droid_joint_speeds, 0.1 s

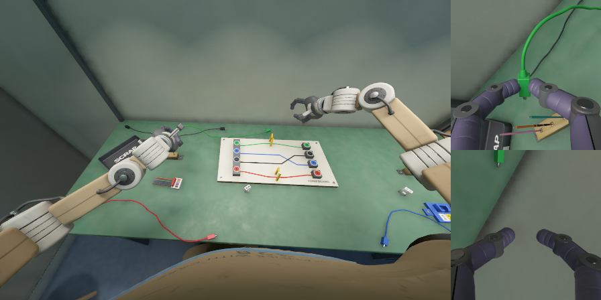R joints 48 50 -31 77 -52 -28 56, 606 -429 937, 72 9 -68, 62 36 70, 22, tips 0 -20 146, 0 19 146. L joints 44 22 -65 101 10 -71 96, 561 119 931, 84 -7 -54, -46 -62 -64, 6, tips 0 10 145, 0 -13 146. Torso joints 507. Base. Camera 96 -15 1370, 61 -11 -78, -17 -99 0

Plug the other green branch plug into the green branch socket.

[0.00, 0.00, 0.00, 0.00, 0.00, 0.00, 0.00, 0.82, 0.000, 0.000, 0.000, 0.000, 0.000, 0.000, 0.01, -0.09, 0.02, -0.06, -0.04, 0.01, -0.03, 1.00, 0.000, 0.000, 0.000, 0.000, 0.000, 0.000, 0.000, 0.000, 0.002, 0.04]
